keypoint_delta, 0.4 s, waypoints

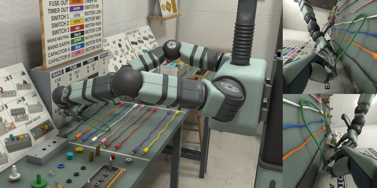R -248 529 1301, -61 79 4, -38 -25 -89, 1, tips 12 29 104, 13 50 106, 5 37 56, -9 35 50. L -279 500 1221, -41 82 40, -37 25 -90, 2, tips 13 -30 104, 13 -51 105, 6 -37 55, -9 -35 49. Base. Camera 566, 1 32 95, 100 -3 0

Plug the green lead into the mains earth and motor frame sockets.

R501500501498499495501501503t501507498i501494498m500500500r500500500 L500500500502499504499501496t499496499i500504499m500500500r500500500 B500500500
